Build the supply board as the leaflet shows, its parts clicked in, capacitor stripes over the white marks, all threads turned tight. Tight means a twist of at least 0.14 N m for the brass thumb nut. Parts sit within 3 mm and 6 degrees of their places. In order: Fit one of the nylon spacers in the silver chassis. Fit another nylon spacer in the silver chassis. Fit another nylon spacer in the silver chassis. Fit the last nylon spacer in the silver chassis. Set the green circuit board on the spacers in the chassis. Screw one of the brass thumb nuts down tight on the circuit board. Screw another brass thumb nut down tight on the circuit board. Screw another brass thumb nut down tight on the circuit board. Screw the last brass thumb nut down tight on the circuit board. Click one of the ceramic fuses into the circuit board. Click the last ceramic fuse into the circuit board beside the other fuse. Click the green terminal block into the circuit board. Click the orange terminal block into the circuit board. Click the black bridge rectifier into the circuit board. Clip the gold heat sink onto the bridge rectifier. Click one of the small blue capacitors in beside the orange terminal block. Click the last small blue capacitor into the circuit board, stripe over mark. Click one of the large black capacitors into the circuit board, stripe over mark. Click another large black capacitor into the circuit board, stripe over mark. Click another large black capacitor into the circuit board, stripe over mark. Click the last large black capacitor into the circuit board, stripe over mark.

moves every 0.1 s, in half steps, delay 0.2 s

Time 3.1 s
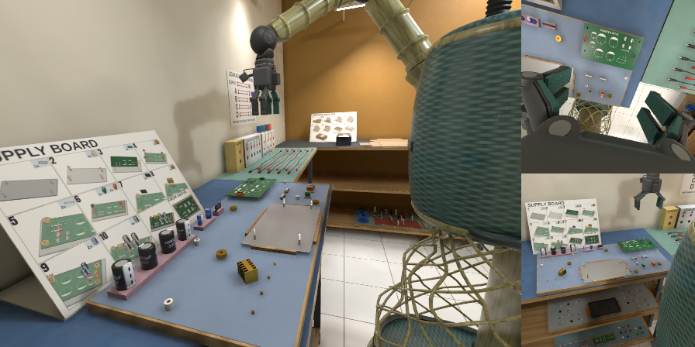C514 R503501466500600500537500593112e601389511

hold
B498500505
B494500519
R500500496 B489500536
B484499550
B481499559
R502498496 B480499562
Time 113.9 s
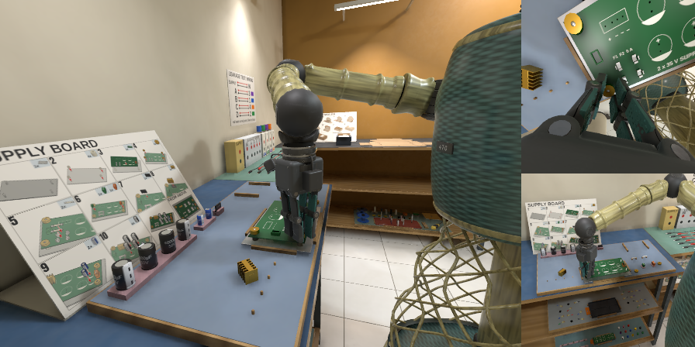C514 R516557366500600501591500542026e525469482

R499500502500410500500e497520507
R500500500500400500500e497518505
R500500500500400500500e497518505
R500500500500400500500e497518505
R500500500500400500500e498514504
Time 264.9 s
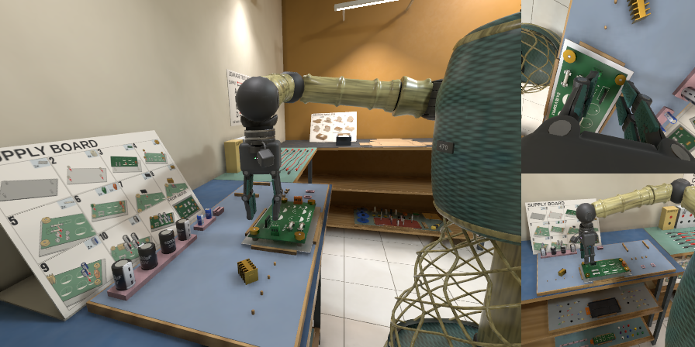C514 R496550374500600499401500512042e525478491

R477514407499446502500e487522405
R482522425499458502500e492522423
R486526449499470502500e495522449
R492528470499480502500e498516468
R497520488e499512488
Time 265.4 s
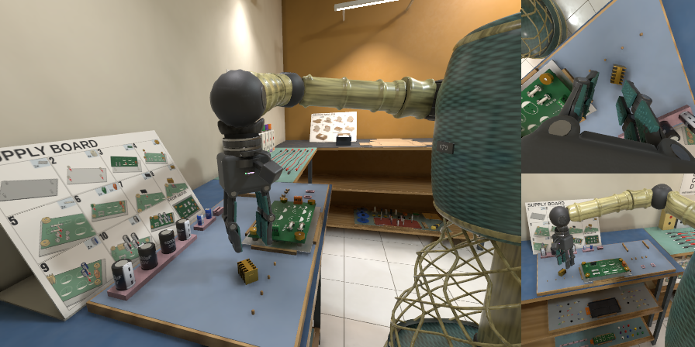C514 R490552347501600500409501458042e520484462

R499510497
R500502500499500502500
hold
hold
hold
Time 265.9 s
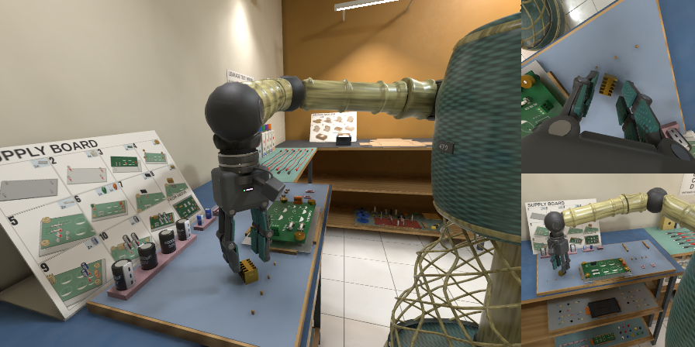C514 R489556344500600500412500453042e520485460

hold
R500510500500502500500
R500522500500504500500
R500526500
R500520500
R503512499
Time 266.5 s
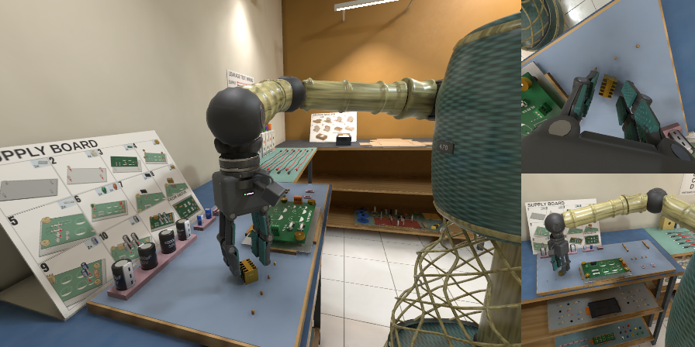C514 R489559344500600500411500454042e520487460

R501506498
R500502500
Re499508502
R500500500500500500460
R500500500500500500460
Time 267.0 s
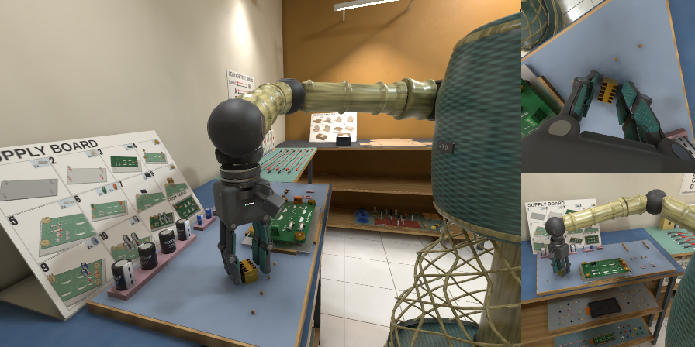C514 R489562344500600500411500454042e520488460

R500500500500500500460
R500500500500500500470
hold
hold
hold
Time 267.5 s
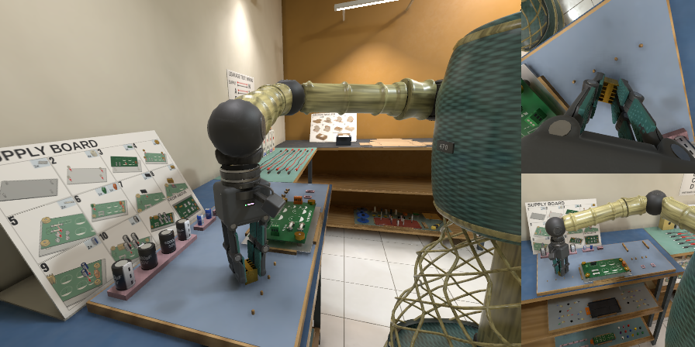C514 R489562344500600500411500454023e520488460

hold
R502482501500504500500
R504462506500510500500
R508444526500522500500e503470530
R513436548500534500500e506464554
R518440575500544500500e510460578
R524454593501552498500e515464595
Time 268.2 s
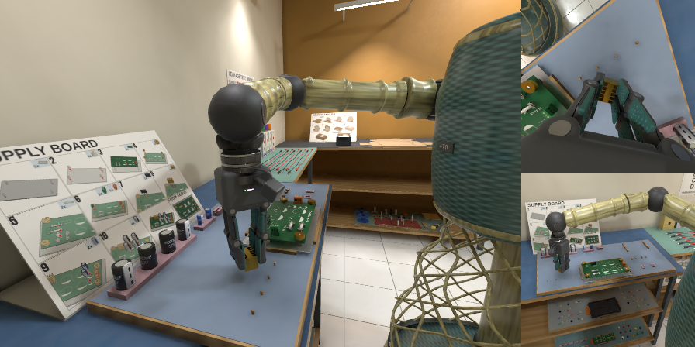C514 R490553348499600499406499466023e521481466

R526472603499556497500e519472604
R526488603499554497500e522482603
R524504593501546498500e522492590
R521516576501536498500e519498571
R515524553501526498500e513508548
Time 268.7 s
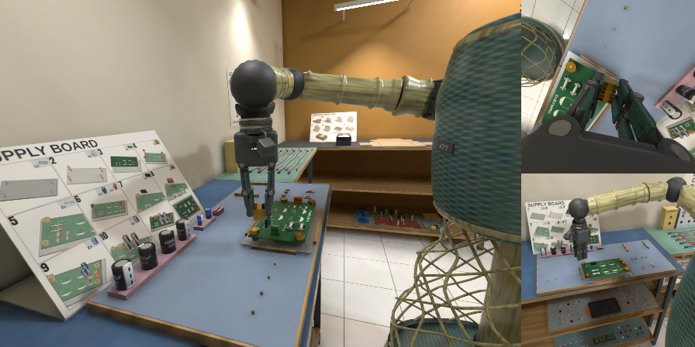C514 R496544374499600498401499514023e526475493

R508526530501518498500
R505520513
R501510503
hold
R500500500
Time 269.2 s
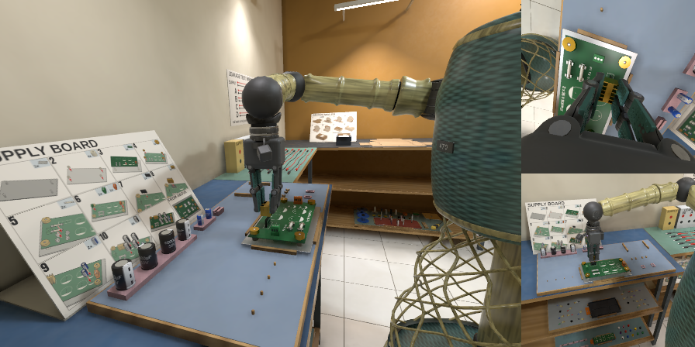C514 R499549384499600499405500531023e528476501

hold
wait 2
R498502499
R498504499502502501500
R499506497
R501506498500500500500
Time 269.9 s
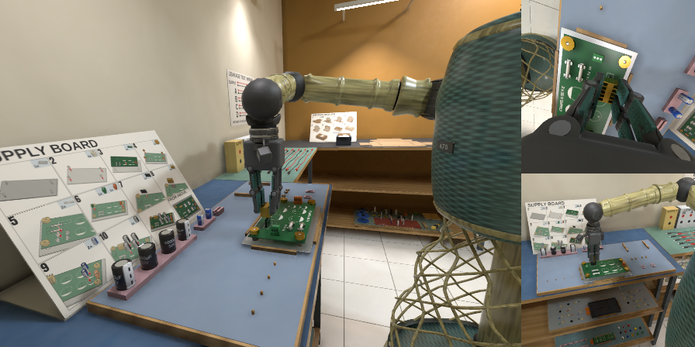C514 R499550384499600499405499531023e528476500

R500506500
R500506500
R500504500
hold
hold
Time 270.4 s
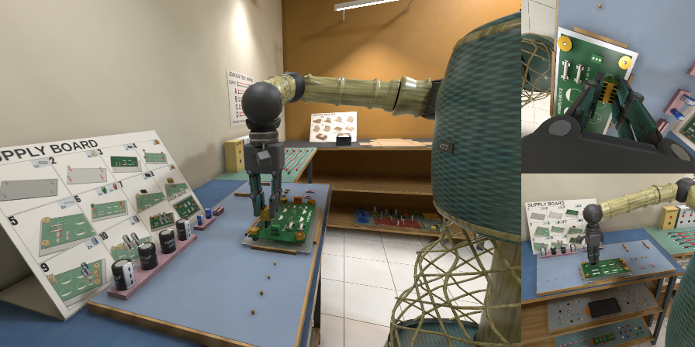C514 R499552384499600499405500531023e528477500

R500504500
R500508500
R500510500
R500510500
R500510500e498512499
R500510500
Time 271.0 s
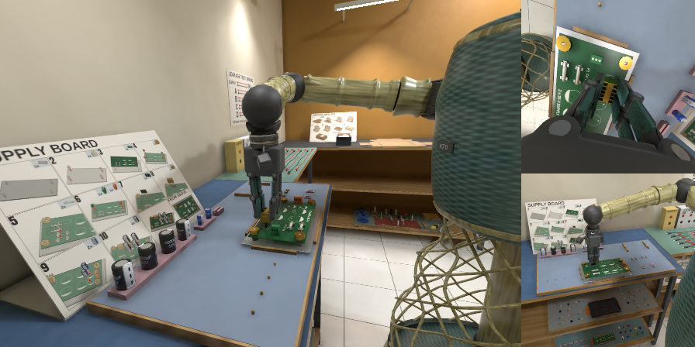C514 R499553384499600499405500531023e528477500

R500512500
R500510500
R500514500
R500516500
R500518500
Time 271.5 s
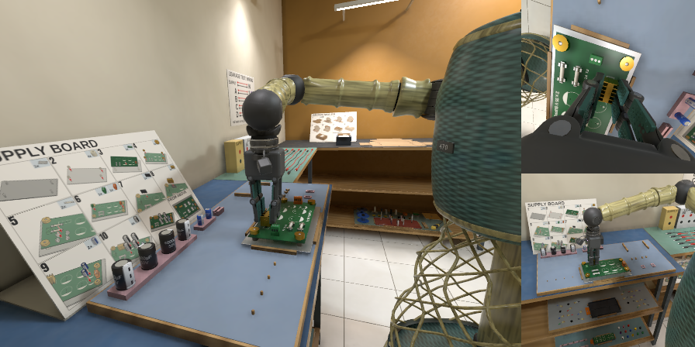C514 R499555384499600499405499532023e527479500

R500514500
R500508500
R500502500
R500500500
hold
hold
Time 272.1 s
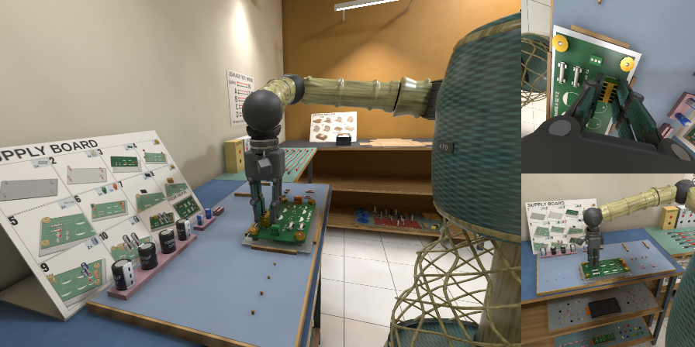C514 R499555384500600499405500531023e527479500

R500500500500500500510
hold
hold
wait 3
R500480500e501498503
R497462501500500500495
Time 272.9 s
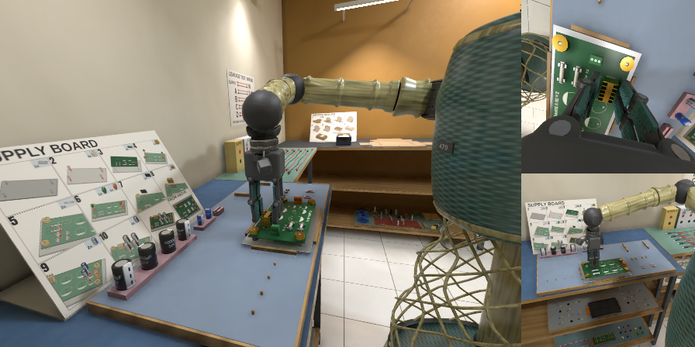C514 R499556384500600499405500532034e527479500

R479458503
R455460505e502484496
R422470512e498496490
R397484517e494506484
R385496519e491514478
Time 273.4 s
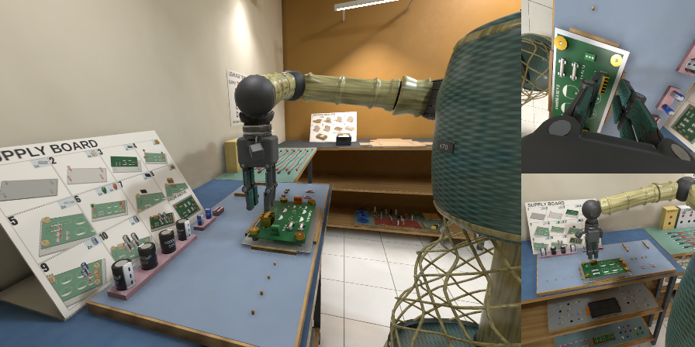C514 R492546385500600499405500531029e528475499

R385506519e488516470
R397516517e487520467
R414524514e490520473
R438530508e492520479
R464530505e493520486
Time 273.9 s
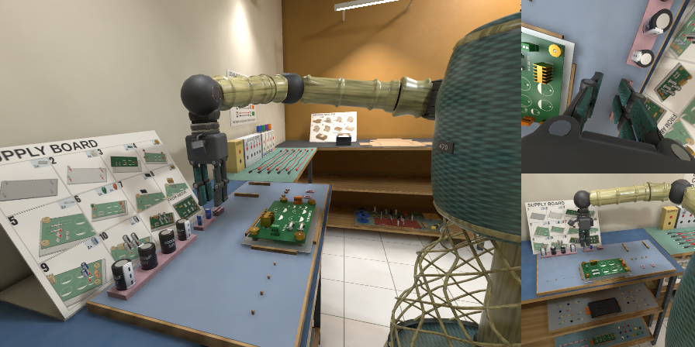C514 R462547390501600499405501531029e525480492

R486522502
R497512501
R501504498
hold
hold
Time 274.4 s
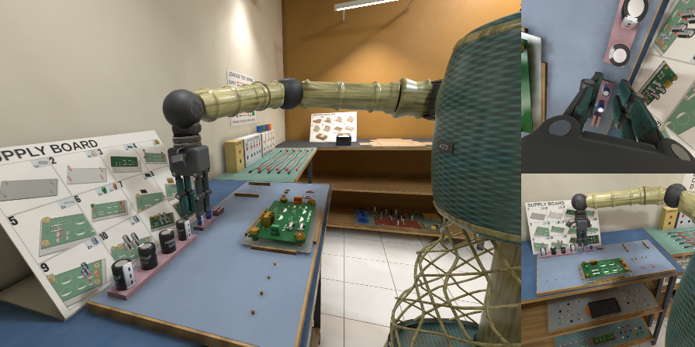C514 R455553391500600499405500532029e524483490

R500500500
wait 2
R500512500
R500526500
R501530498
R500526500
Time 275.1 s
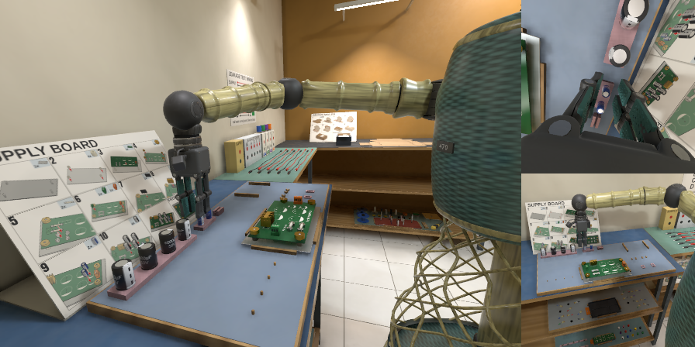C514 R455554391500600499405500532029e524484490

R500516500
R500506500
R500502500
R500500500500500500471e498508499
hold
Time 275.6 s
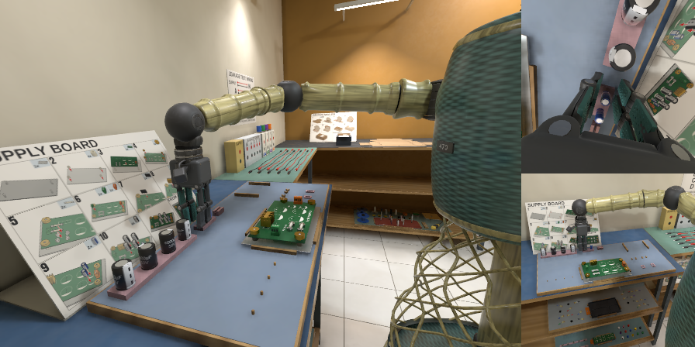C514 R455560391500600499405500532029e524486489

hold
hold
hold
hold
R504482500
R512464503
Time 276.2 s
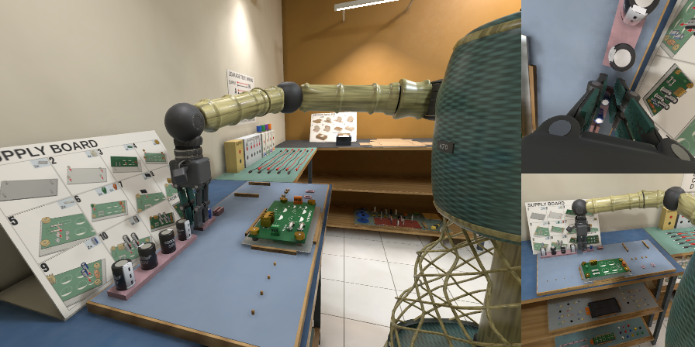C514 R455560391500600499405500532015e523487489

R539452512e509474528
R568452519e519468553
R594460527e524470567
R610470530e527478573
R616482531e529480569
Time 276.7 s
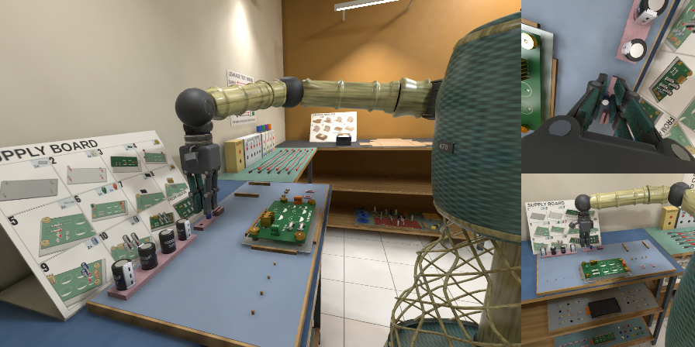C514 R463551394499600499405499532015e526481496

R616492531e529486565
R616500531e529488560
R615508532e529492556
R602514528e524500547
R585518522e518510537
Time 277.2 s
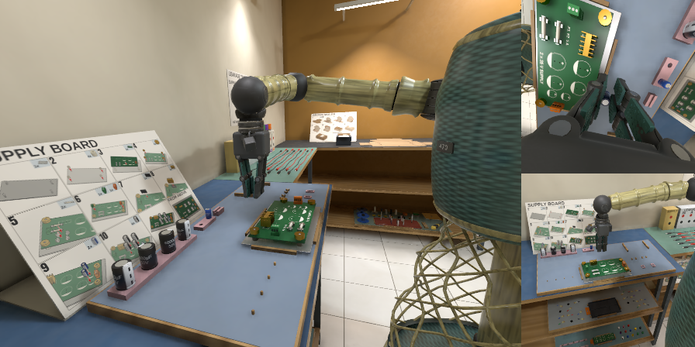C514 R497547403498600499405499531015e536475519

R561524516
R540528510
R518522504
R504512500
R501504498
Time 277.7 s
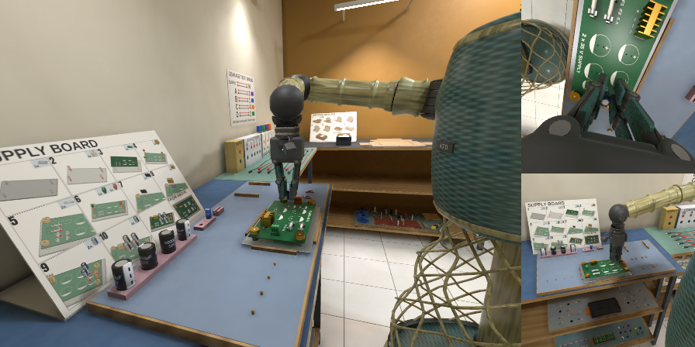C514 R515553408499600499405500531015e539477525

hold
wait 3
R501502498
R501504498
R501506498
R500506500
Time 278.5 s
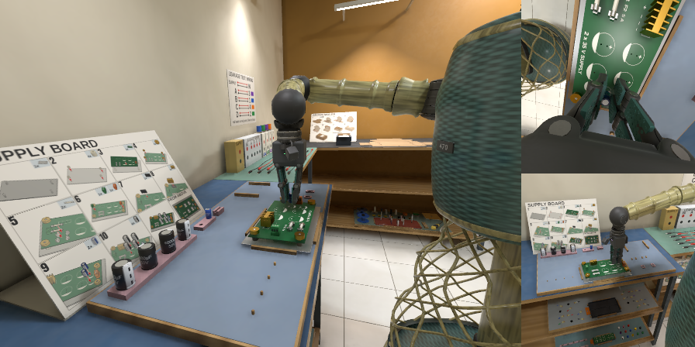C514 R515554408500600499405500531015e539477525

R500506500
R500508500
R500510500
R500512500e498512499
R500516500e498514499
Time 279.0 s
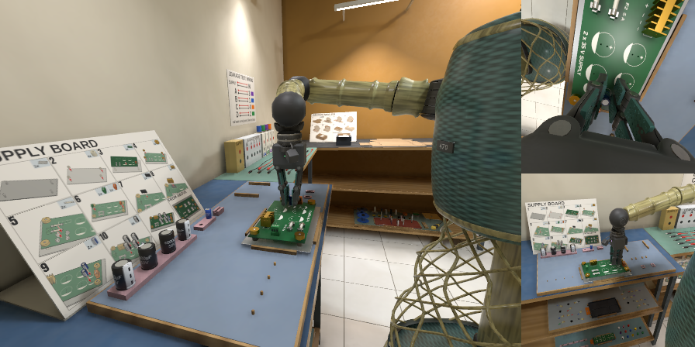C514 R515555408500600500405500531015e538478524

R500520500e498514499
Re499514502
hold
R500516500
R500514500
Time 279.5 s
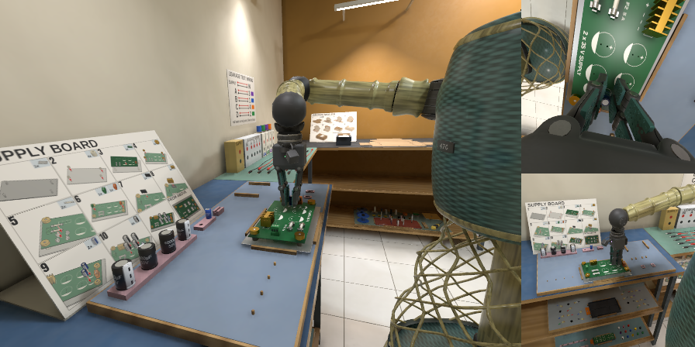C514 R515555408500600500405499531015e538478524

R500512500
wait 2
R500504500
R500498500
R500494500
R500492500
R498494499
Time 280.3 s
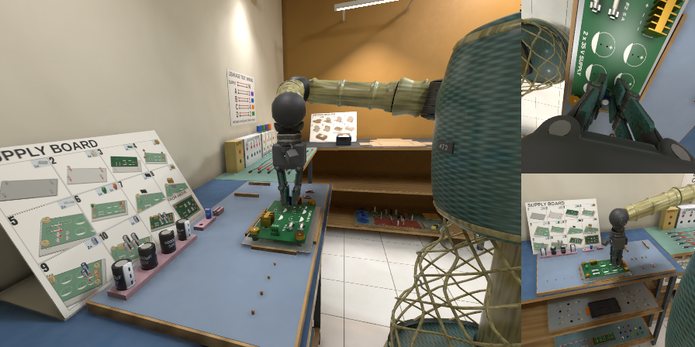C514 R515555408500600499405500531015e539478525

hold
R498502499
R500506500
R500508500
R500508500
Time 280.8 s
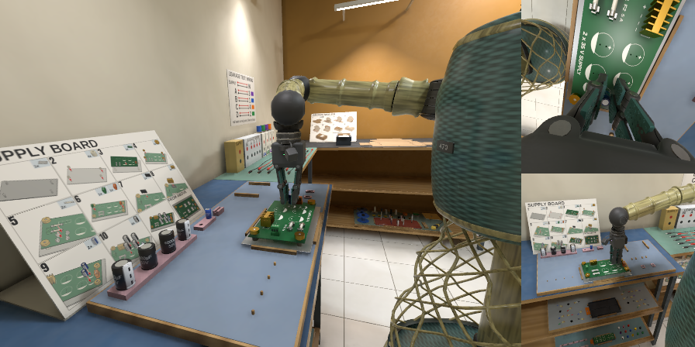C514 R515555408500600499405500531015e539477525

R501508498e498510499
R501510498e498512499
R500510500
R500512500
hold
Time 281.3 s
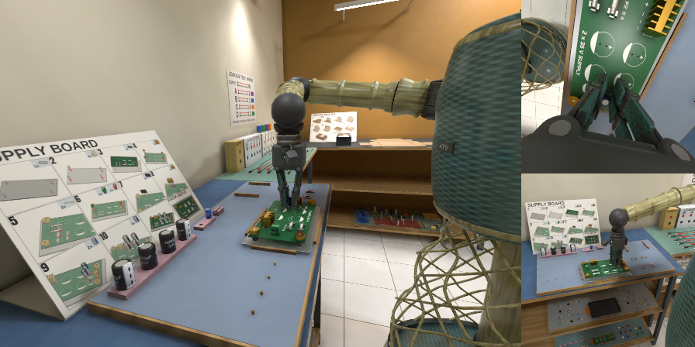C514 R515556408500600500405500531015e538479524

hold
R500508500
R500506500
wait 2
R500508500
R500510500
R500514500
R500516500
hold
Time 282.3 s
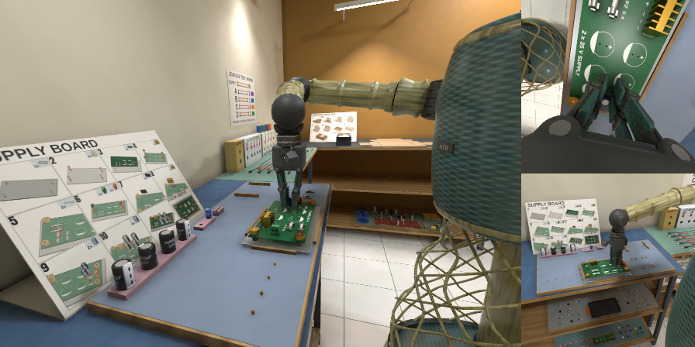C514 R515557408500600500405500531015e538479524

hold
R500506500
R500502500
R500500500
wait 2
R500500500500498500510
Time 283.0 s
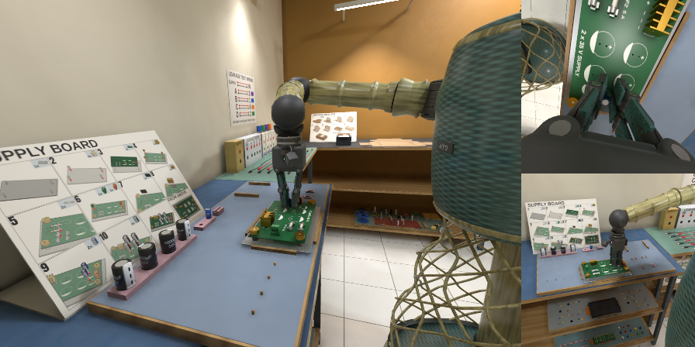C514 R515557408500600499405500531015e538479524

R500500500500498500505
hold
hold
hold
hold
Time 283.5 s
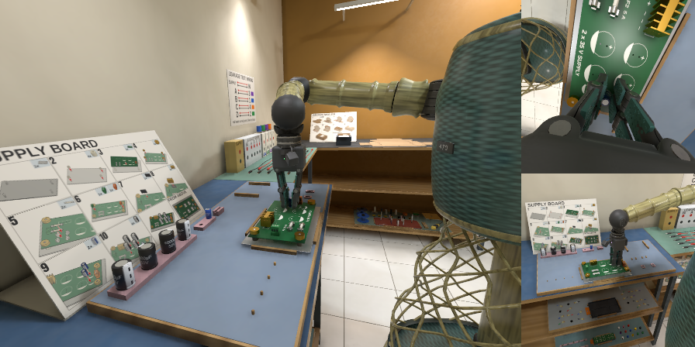C514 R515557408500600499405500531015e538479525

hold
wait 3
R501482498e501494498
R498464499500504500500e503486499
R487454498500514500500e503482499
R470458499500528500509e501478494
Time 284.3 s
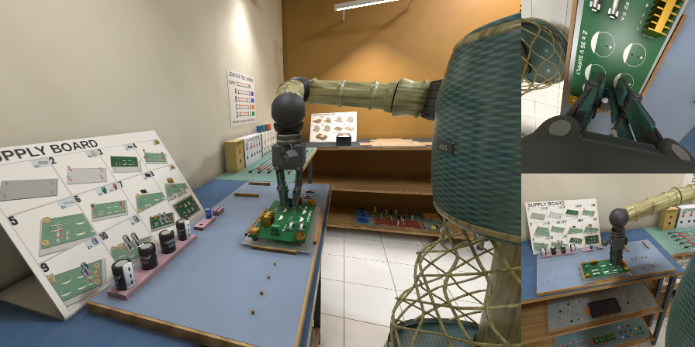C514 R515553408499600499405500532020e539477525

R439468498500554500500e496478485
R413474496500578500500e490484475
R402484498500590500500e486488469
R400492497500594500500e485490466
R402498498502596501500e482496463
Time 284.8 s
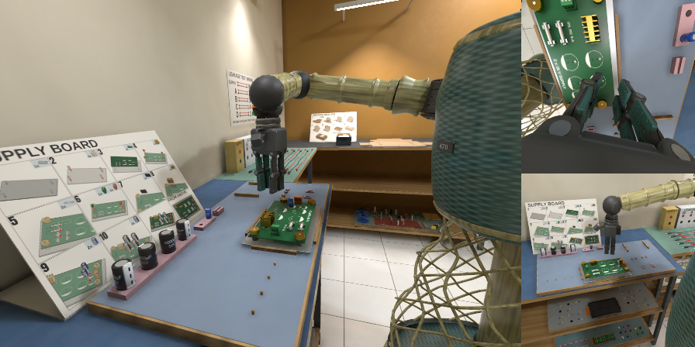C514 R499545407500600499431500572029e538473522

R403502498501596503500e481496460
R402508496501596503500e480500457
R404512497499592502500e481500456
R410520497499582502500e481506456
R422524496501570503500e482512458
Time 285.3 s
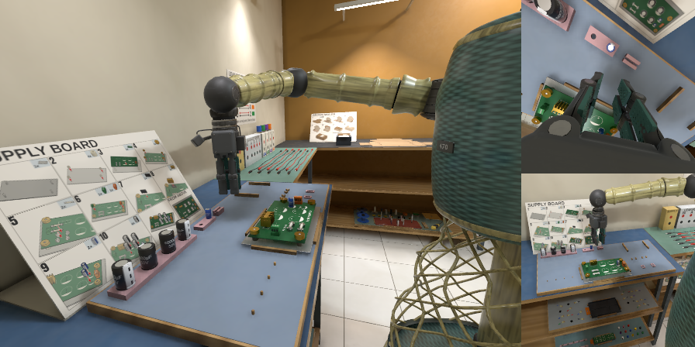C514 R470546407501600500523500597029e532472508

R445530498501552503500e484518468
R467530500501534503500
R487522500501516503500
R498510499499504502500
hold
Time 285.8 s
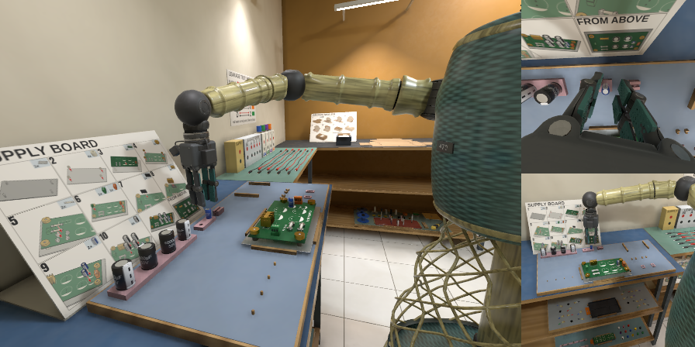C514 R456552406500600500562500579029e528475501

hold
hold
R500500500
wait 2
R500510500
R500520500
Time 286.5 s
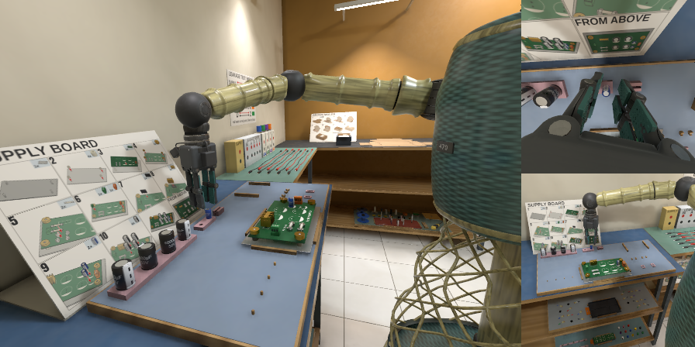C514 R456553406500600500562500578029e528475501

R500524500
R500520500
R501512498
R501504498
Re499508502
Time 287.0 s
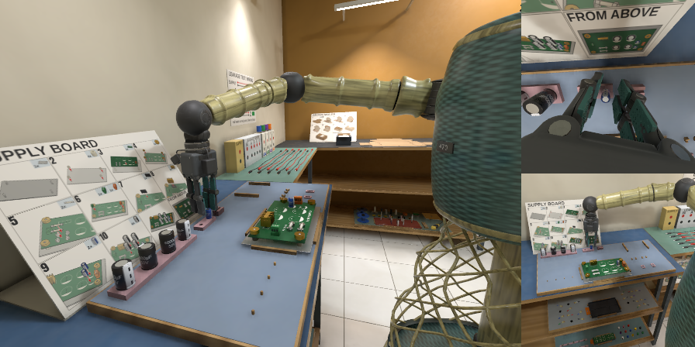C514 R456558406500600500562500578029e528477501

R500500500500500500471
hold
hold
hold
hold
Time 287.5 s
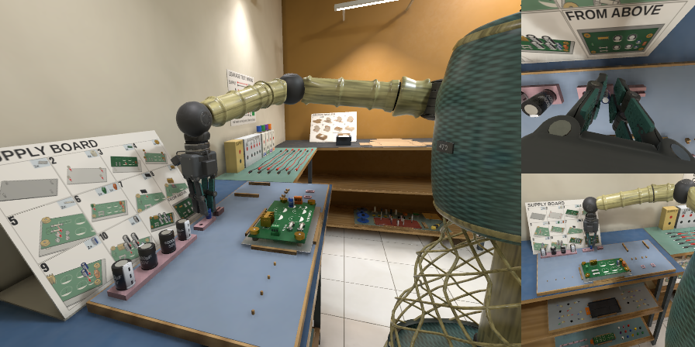C514 R456558406500600500562500578015e528478501

hold
R500480500500492500500
R504458500500478500500
R524442500500450500500e511476519
R549440499500424500500e515476529
R569450499500406500500e518480537
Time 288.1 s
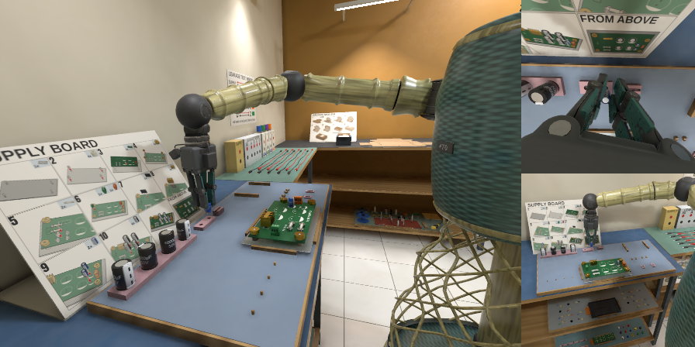C514 R458551406499600500545501589015e529475503

R582466499503398499500e520488543
R587482499501398498500e517498539
R586490501502396496500e514506535
R584494500502396496500e513508533
R583498497501396498500e514504531
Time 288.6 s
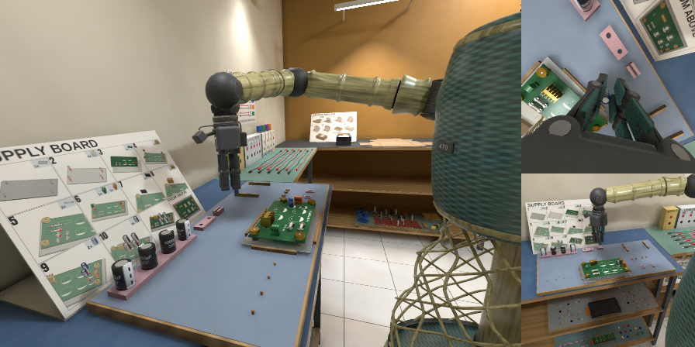C514 R480542407499600500454499589015e534472514

R583500497501396498500e513506528
R582500499501396498500e510512525
R584502500501398498500e510514525
R586504501502398496500e509512522
R589506498502396496500e508514521
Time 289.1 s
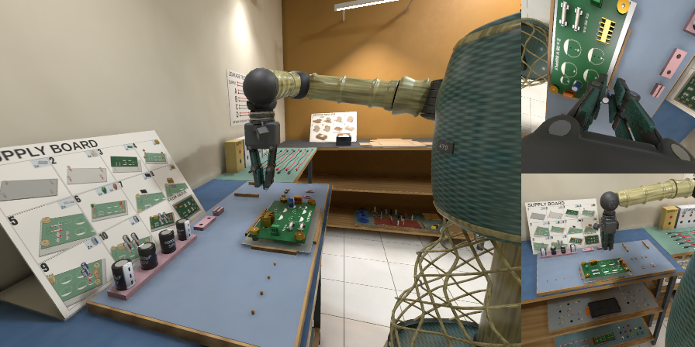C514 R500541407498600500402498520015e537473520

R587510499501402498500e507516519
R580520500501412498500e505514513
R567528499501426498500e501520512
R538538498499452497500e498526504
R514542498499474497500e496528503
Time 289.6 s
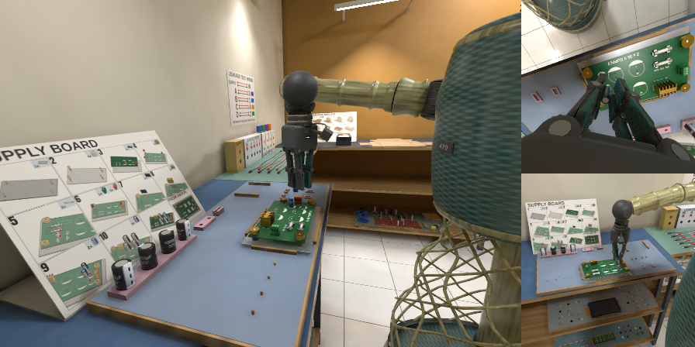C514 R525546407499600500429499430015e539478526

R503528499501488498500
R502514501
R500504500
hold
hold
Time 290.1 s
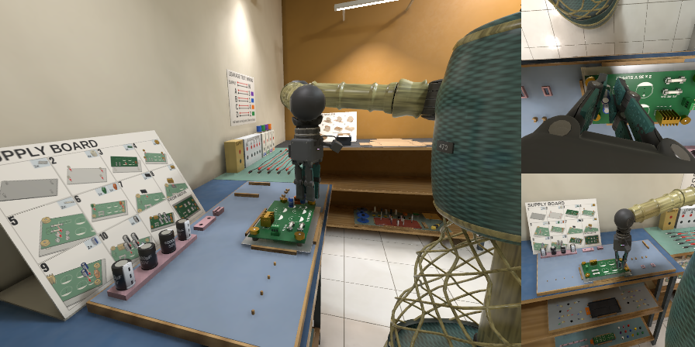C514 R527552407500600500438500421015e539482526

hold
hold
R500502500
R500506500499500502500
R500506500
R501506498
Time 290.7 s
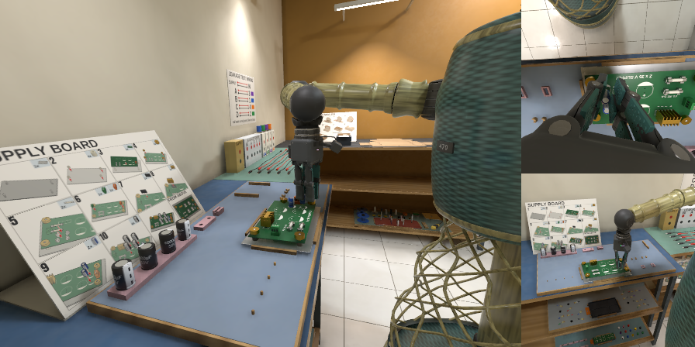C514 R527553407499600500438500421015e539482526

R501506498
R500508500
R500510500
R500514500
R500518500
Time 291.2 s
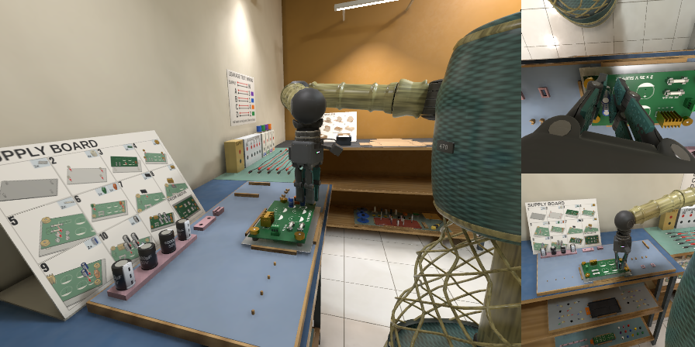C514 R527554407499600500438499421015e539482526

R500520500
R500520500499500497500
R500518500
R500514500
R500512500e500516504
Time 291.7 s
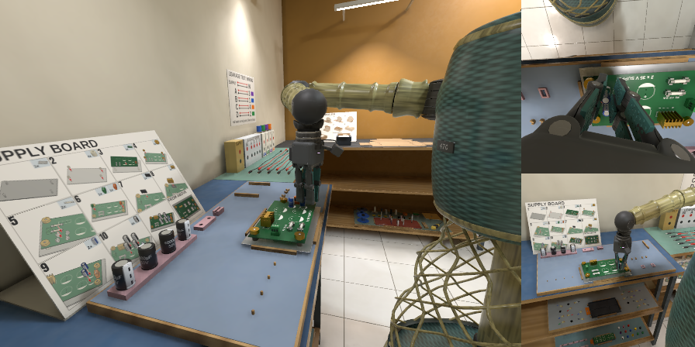C514 R527554407498600500438499422015e538482525

R500510500
hold
hold
R498506499499504497500
R498504499499508497500
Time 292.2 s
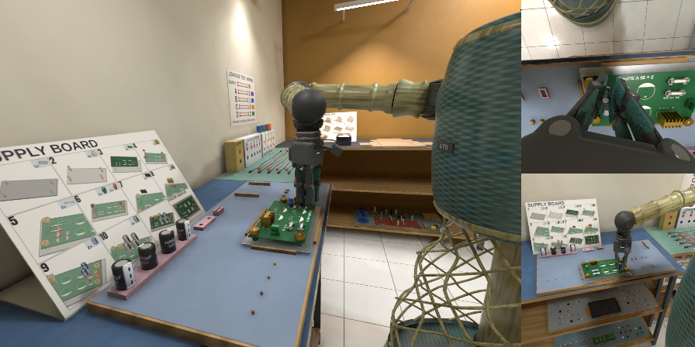C514 R527554407499600500438499422015e538483526

R501506498500506500500
R501510498
R500514500
R500516500
R500520500
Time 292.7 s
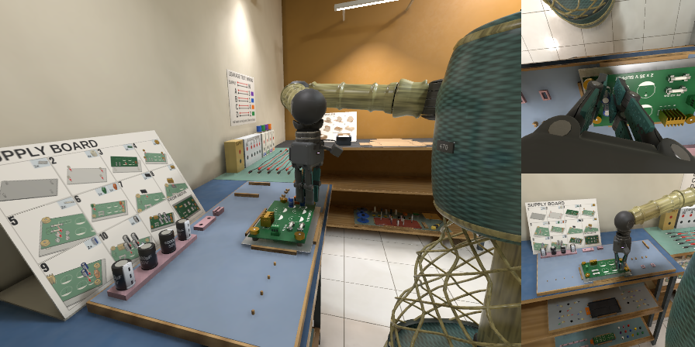C514 R527554407498600500435499424015e538482525

R500522500
hold
hold
R500516500
R500512500
R500510500
